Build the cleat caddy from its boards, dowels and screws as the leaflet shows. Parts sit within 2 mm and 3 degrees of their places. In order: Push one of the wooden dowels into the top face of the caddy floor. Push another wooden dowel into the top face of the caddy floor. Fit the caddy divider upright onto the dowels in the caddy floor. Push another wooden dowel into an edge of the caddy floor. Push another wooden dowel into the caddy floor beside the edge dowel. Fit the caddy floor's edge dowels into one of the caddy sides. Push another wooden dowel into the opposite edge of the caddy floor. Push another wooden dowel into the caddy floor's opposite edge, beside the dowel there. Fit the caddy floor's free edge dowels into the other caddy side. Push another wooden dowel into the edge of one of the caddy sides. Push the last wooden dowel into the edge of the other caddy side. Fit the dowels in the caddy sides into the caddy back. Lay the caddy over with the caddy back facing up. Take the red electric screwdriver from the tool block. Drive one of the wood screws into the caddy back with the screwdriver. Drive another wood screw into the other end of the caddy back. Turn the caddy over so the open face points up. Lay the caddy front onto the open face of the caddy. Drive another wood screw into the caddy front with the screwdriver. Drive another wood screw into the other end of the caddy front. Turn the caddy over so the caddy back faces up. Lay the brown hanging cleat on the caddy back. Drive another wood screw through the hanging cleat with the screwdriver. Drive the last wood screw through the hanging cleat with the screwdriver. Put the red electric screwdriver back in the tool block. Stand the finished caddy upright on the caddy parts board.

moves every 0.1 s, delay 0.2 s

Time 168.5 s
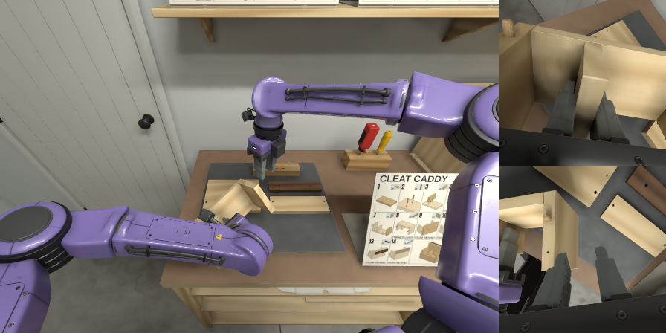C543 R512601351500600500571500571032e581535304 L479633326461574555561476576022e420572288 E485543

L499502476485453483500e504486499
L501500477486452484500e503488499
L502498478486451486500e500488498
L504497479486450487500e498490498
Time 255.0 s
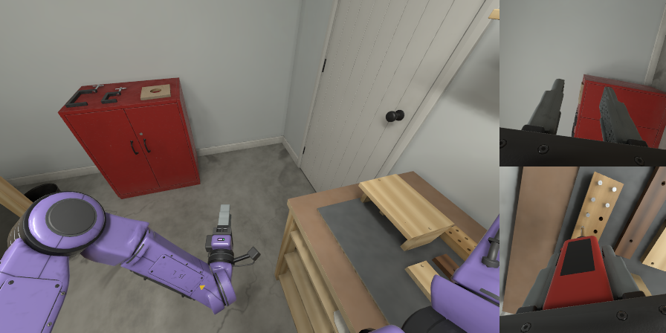C543 R682619313501600500430501429046e603541294 L483633342501498600500600502044e429569290 E485543

hold
hold
hold
hold
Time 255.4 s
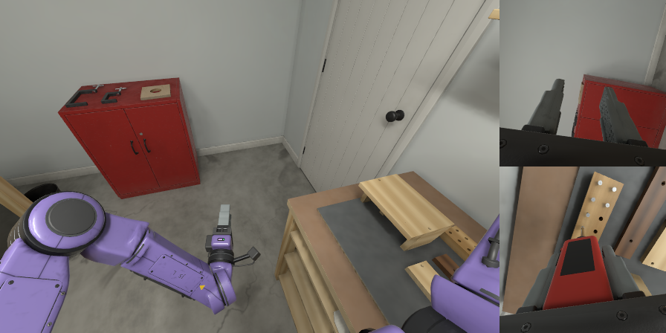C543 R682619313501600500430501429046e603541294 L483633342501498600500600502044e429569290 E485543

hold
R500497500
R500491500
R500486500
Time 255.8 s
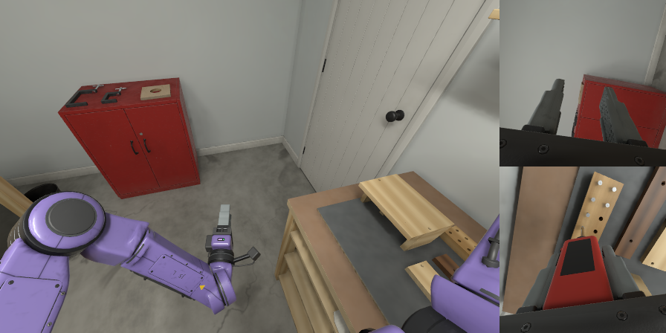C543 R682619313501600500430501429046e603541294 L483633342501498600500600502044e429569290 E485543

R500484500e498497500
R499487499
hold
hold
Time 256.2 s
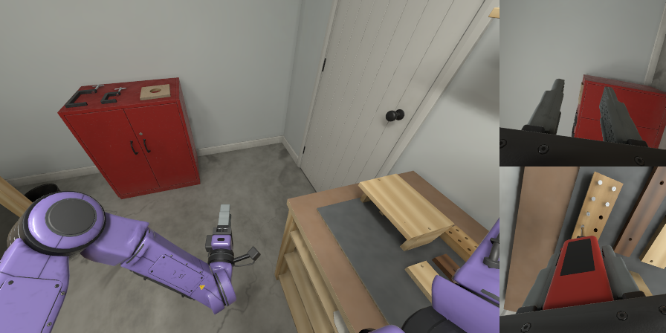C543 R682615313501600500430500429046e602539294 L482633341501498600500600502044e428569290 E485543

hold
hold
hold
hold
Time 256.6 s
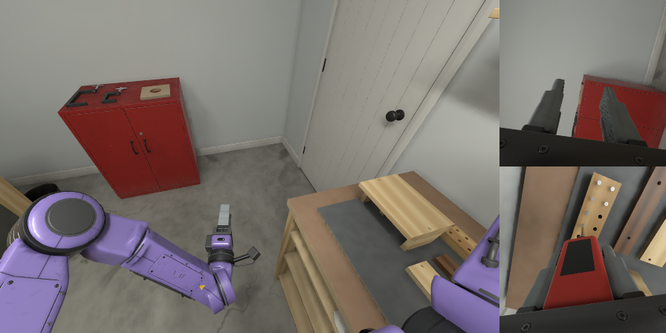C543 R682614313501600500430500429046e602539294 L482633341501498600500600502044e428569290 E485543

hold
R498498500
hold
hold
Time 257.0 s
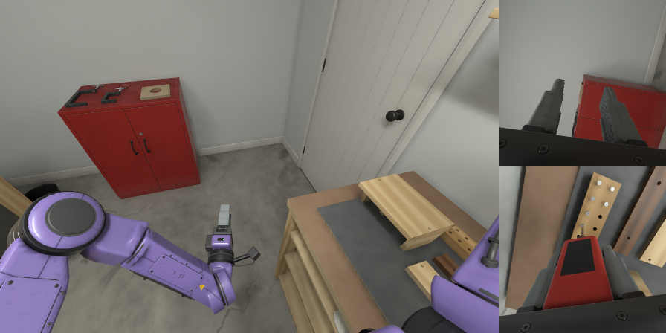C543 R682614313501600500430500429046e602539294 L483633341501498600500600502044e429569290 E485543

hold
R500502500
R501506500
R501509500500500501500
R500508500
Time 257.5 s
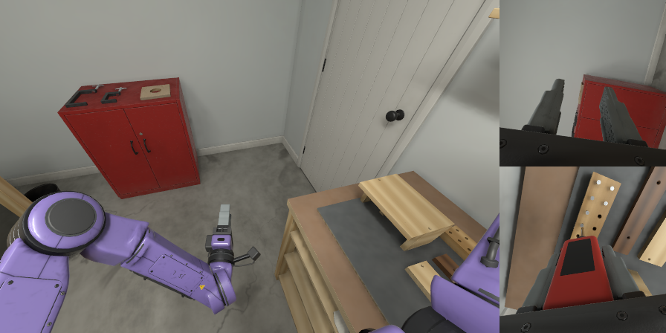C543 R682615313501600500430500429046e602540294 L483633341501498600500600502044e429569290 E485543

R499507500
R499506500
R499506499
R499505499
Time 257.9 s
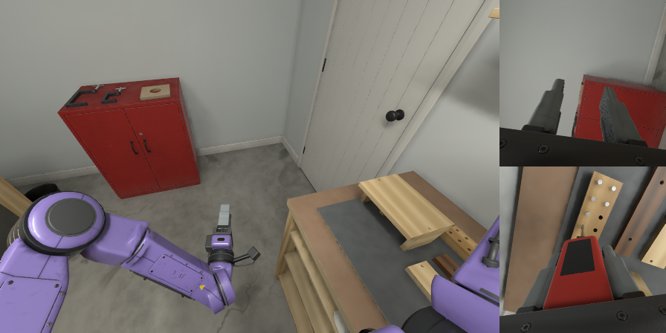C543 R682618313500600500430500429046e603541294 L482633341501498600500600502044e428569290 E485543

hold
hold
hold
hold
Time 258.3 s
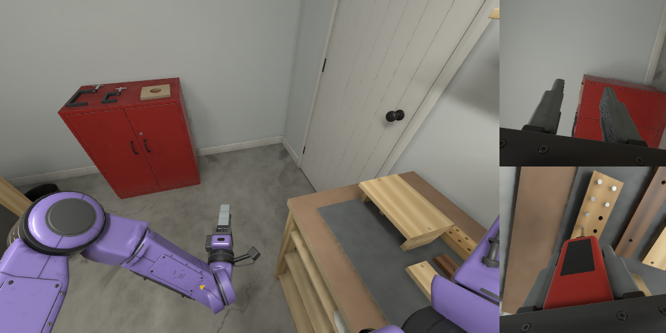C543 R682619313500600500430500429046e604541294 L483633341501498600500600502044e429569290 E485543

hold
hold
R500487500
R499472500500501500500
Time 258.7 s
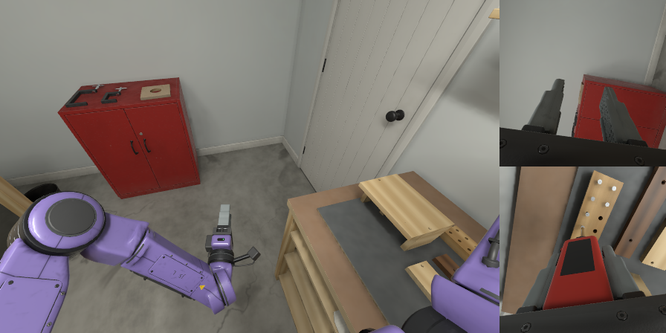C543 R682619313500600500430500429046e604541294 L483633341501498600500600502044e429569290 E485543

R492454500500506499500
R483444499500513498500e474473500
R476450499500529497500e467475506
R474462500501543497500e465481511
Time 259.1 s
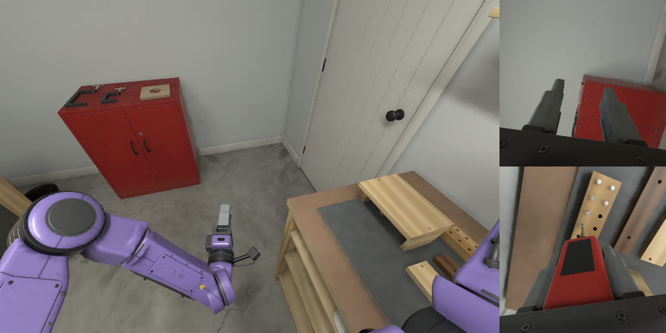C543 R680609313500600500426500433046e599536293 L482633341501498600500600502044e428569290 E485543

R476475501501555497500
R478482502502560497500
R478484502502562498500
R477484502503562498500e470496512
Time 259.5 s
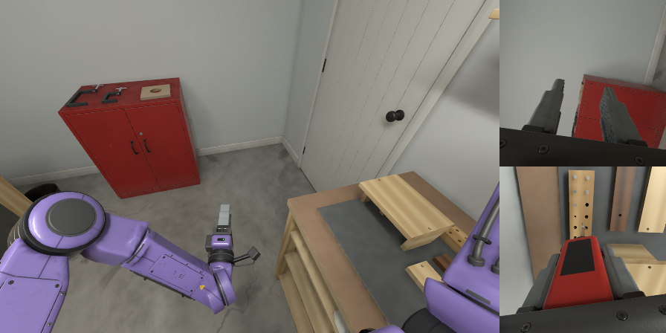C543 R674599313504600500405504470046e589531297 L483633341501498600500600502044e429569290 E485543

R476484502503562498500e471498512
R476485503504562498500e471499512
R475486504504562499500e472499510
R475487505505562499500e472499509
